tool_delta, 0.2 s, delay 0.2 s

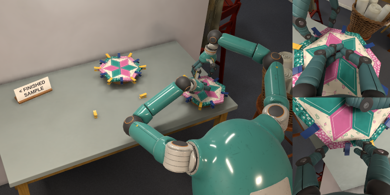R 358 1303 1642, -12 99 -3, -96 -13 -26, 67, tips 0 -42 145, 12 43 147, -12 41 147. L 358 1296 1541, 57 55 61, 77 -12 -62, 0, tips 0 7 144, 12 -2 146, -12 -2 143. Base. Camera 2182, 3 67 74, 100 -5 0

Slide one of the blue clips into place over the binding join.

R501501501500500500495t500502500i500494499m500500500 L487499507500497499500t500500499i500501500m500495503 B500500500
